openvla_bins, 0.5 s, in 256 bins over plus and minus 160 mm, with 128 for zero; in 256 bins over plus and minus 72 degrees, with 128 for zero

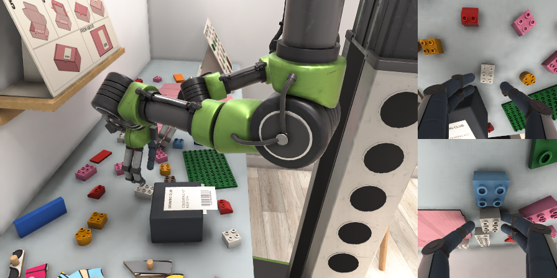R -160 -1 1002, -56 72 42, 0 50 -87, 44, tips 0 -31 145, 12 30 146, -12 31 147. L -160 80 758, -3 86 50, 33 -47 82, 44, tips 0 31 146, 12 -30 147, -12 -30 147. Base. Camera 1281, 3 -86 -50

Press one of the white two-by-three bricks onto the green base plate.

126 125 127 128 147 96 89 128 128 128 128 128 128 128 128 128 128 128 128 128 128 128 90 128 128 128 128 128 128 128 128 128 128 128 128
